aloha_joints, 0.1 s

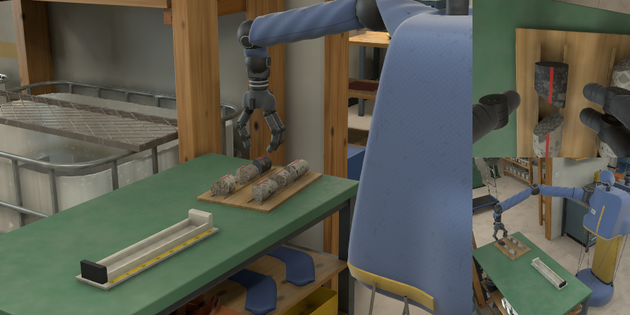R joints 102 36 -125 51 -73 24 -85, 968 -553 957, 0 0 -100, -98 -19 0, 67, tips 0 -45 177, 15 44 178, -15 44 178. Torso joints 727. Base. Camera -567 1261 1644, 64 -71 -29, -75 -66 -3
[1.777, 0.629, -2.181, 0.894, -1.281, 0.426, -1.482, 0.44, 0.000, -0.045, 0.177, 0.015, 0.044, 0.178, -0.015, 0.044, 0.178, 0.727, 0.000, 0.000, 0.000]

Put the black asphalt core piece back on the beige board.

[1.760, 0.626, -2.183, 0.878, -1.270, 0.428, -1.488, 0.39, 0.000, -0.042, 0.176, 0.015, 0.041, 0.178, -0.015, 0.041, 0.178, 0.727, 0.000, 0.000, 0.000]
